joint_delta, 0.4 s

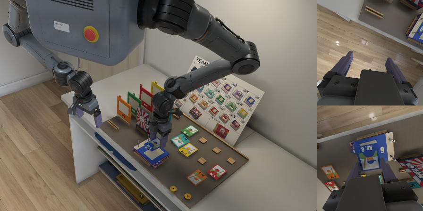R joints 51 43 -124 112 -35 -46 -7, 168 -204 97, 0 1 -100, 48 88 1, 55. L joints 24 38 -114 124 12 -82 85, 93 85 165, 17 -3 -99, -22 -98 -1, 94. Torso joints 719. Base. Camera -803 -502 1053, 76 24 -60, 36 -93 8

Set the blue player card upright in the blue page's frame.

R482466491460522504462490 L500501501500500501499500 B500500500
